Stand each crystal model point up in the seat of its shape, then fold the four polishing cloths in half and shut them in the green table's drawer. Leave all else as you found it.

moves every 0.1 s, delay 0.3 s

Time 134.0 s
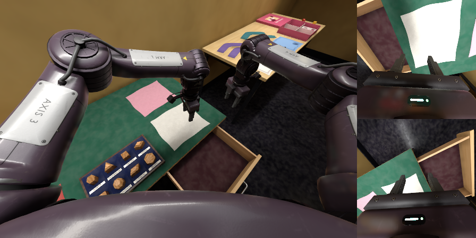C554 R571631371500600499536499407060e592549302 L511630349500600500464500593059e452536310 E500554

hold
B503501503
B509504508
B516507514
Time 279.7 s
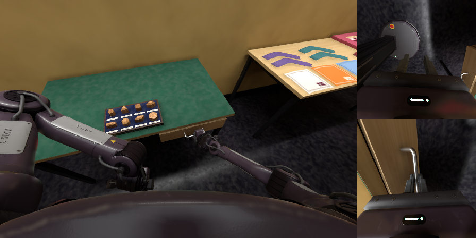C554 R529704361481574564520567429010e586614264 L465657270500600500501500600040e403562300 E500554

R500497505
R500497505
R500497507
R499497509
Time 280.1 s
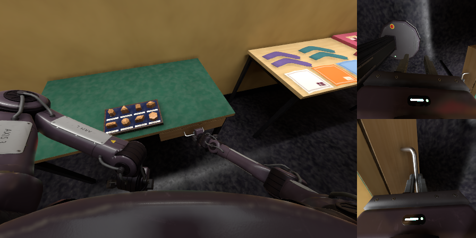C554 R529704363481574564520567429010e584614266 L465657270500600500501500600040e403562300 E500554

R500499500500500500500
R501499500
R501499500501500500500
hold
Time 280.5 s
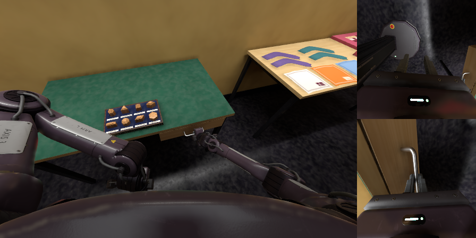C554 R529704364481575564520567428010e583614267 L465657270500600500501500600040e403562301 E500554

hold
hold
R500499499500500500500
hold
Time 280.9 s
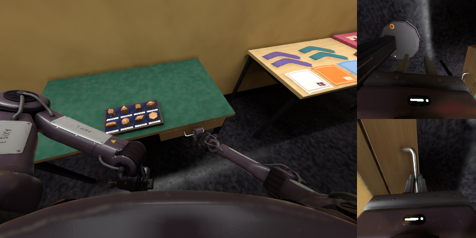C554 R529704363481575564520567428010e584614266 L465657270500600500501500600040e403562300 E500554

hold
hold
hold
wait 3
R500499499500500500518
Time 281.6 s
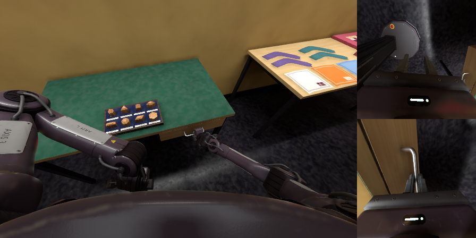C554 R529704363481575564521567428010e584614266 L465657270500600500501500600040e403562300 E500554

hold
hold
hold
hold
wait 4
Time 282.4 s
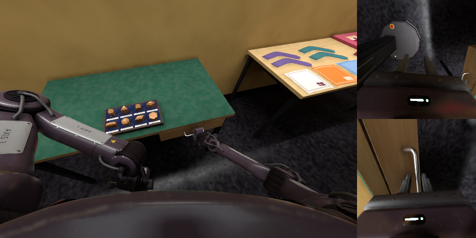C554 R529704363481574564520567428028e584614266 L465657270500600500501500600040e403562300 E500554

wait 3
R501499498501501500500
hold
hold
R501495497
R503491494
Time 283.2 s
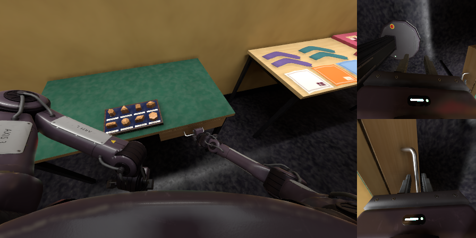C554 R529704363482574564520567429028e584614265 L465657270500600500501500600040e403562300 E500554

R504486489
R505481484501500500506
R506476481
R506473478500500500520
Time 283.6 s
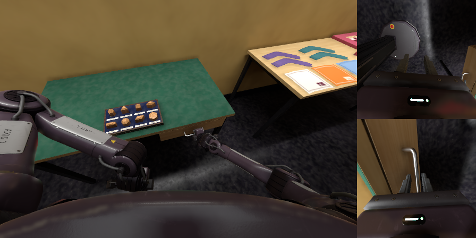C554 R530702362482574565520567429028e586614264 L465657270500600500501500600040e403562300 E500554

R506469477
R506467475500500500529
R506466474
R507465474500500500516
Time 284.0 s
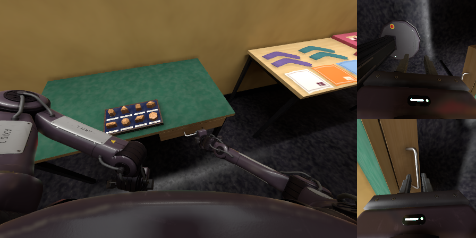C554 R532692354482574565520568429033e596611258 L465657270500600500501500600040e403562300 E500554

R506467475
R505471477500500500504
R504478483
R503485489
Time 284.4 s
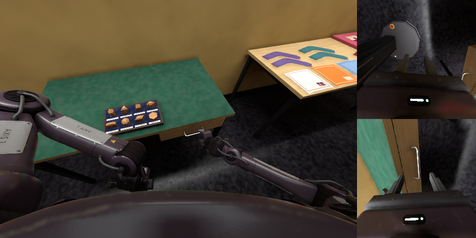C554 R535677343482574565520567429076e608603251 L465657270500600500501500600040e403562300 E500554

R501493494
hold
hold
R500499499
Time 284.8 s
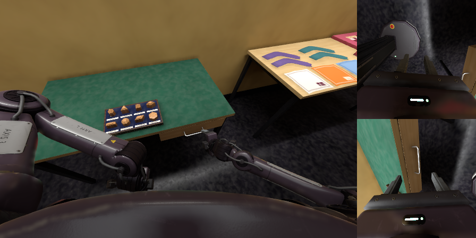C554 R537667335482574565520567429080e614597247 L465657270500600500501500600040e403562300 E500554

hold
hold
hold
hold
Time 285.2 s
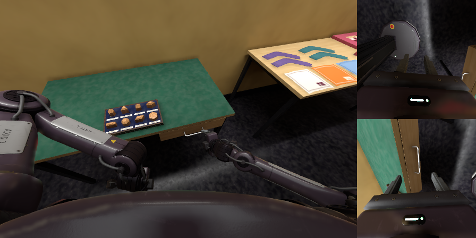C554 R537666335482574565520567429080e615596246 L465657270500600500501500600040e403562300 E500554

hold
hold
hold
hold
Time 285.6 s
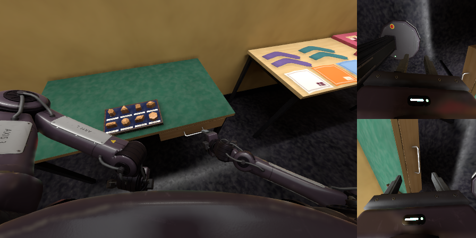C554 R537666335482574565520567429080e615596246 L465657270500600500501500600040e403562300 E500554

done
